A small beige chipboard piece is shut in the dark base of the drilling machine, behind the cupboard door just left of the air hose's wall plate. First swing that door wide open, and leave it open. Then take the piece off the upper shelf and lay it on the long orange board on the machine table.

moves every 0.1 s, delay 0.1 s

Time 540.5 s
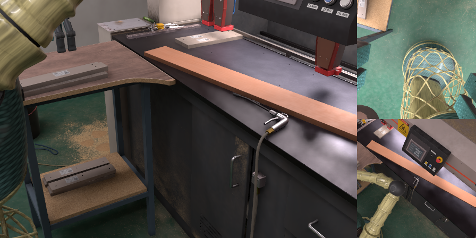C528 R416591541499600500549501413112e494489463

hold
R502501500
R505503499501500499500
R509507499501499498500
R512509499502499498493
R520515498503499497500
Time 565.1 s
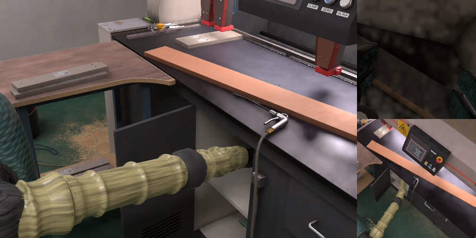C528 R610740594585543529535496406098e505663485

R500503501
R500503500
R499503500
R500500500
hold
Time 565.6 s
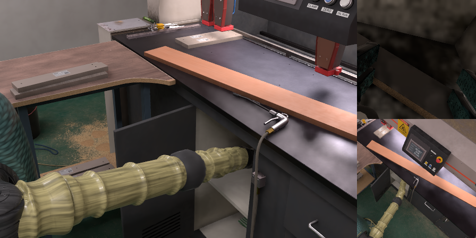C528 R611741594585543529535495406098e504664486

hold
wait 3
R499500500
R499501500
R499502500
R495502501
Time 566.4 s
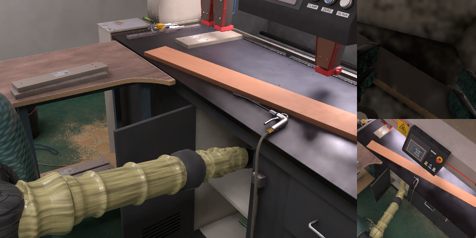C528 R610741595585543529535496406098e504664486

R489502502
R481502505
R475502507
R469502509
R467502509
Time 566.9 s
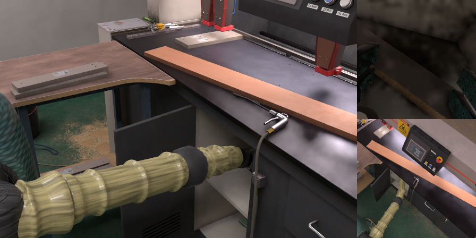C528 R602741597585543529534495406098e506658485

R465503510
R466503510
R466503510
R467503509
R472503508
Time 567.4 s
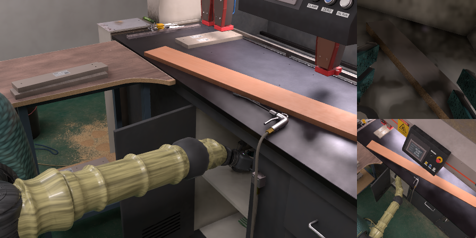C528 R584741602586543529535495406098e506653487

R478503506
R486503504
R491503503
R495503502
hold
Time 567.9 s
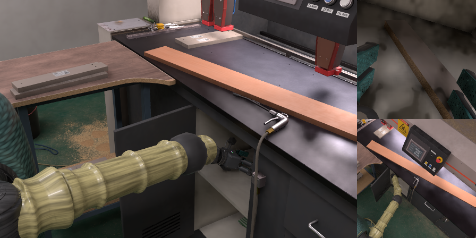C528 R576741604586543529535495406098e505652488

hold
hold
R500494499501499502500e507495494
R503488497501497503497e513488489
R512488492500493506500e520481479
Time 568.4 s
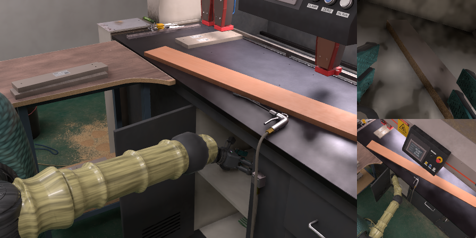C528 R576739604585544530536495407098e506651487

R518494487499489509496e526483471
R521499484498487510500
R520503485498487510500
R518507492499490507500
R516512499500494505500
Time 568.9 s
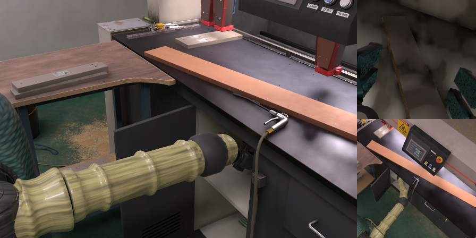C528 R586738597569557545554500416092e518643473

R513515504500497503500
R510511505
R505506503
hold
R500500500
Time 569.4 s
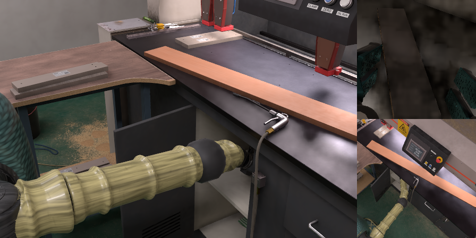C528 R591744598566559547557502418092e516649475

R500500500500500500460
R500500500500500500460
R500499500500500500460
R500500501500500500460
R500504500500500500490
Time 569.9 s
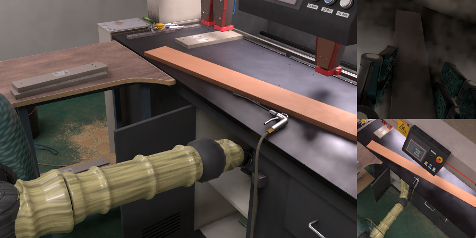C528 R591743598566559547557502418052e516648475

R500503500500500500490
R500502500500500500490
R500502500500500500490
hold
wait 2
R494494496
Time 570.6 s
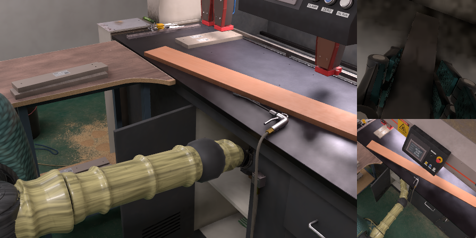C528 R591743598566559547557501418049e516648475

R487486491
R477478484500502500500
R467476478500503500500
R458480474500504500500e516471474
R454485471500505500500
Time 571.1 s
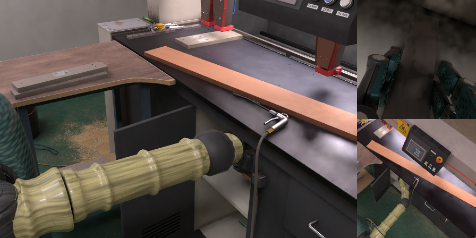C528 R579735591568558545554501416049e523634465

R453488471500506500500
R453487471500506500500e507481485
R452488471500506500500e505483488
R453488470500506500500e504484489
R452488471499506500500e502485493
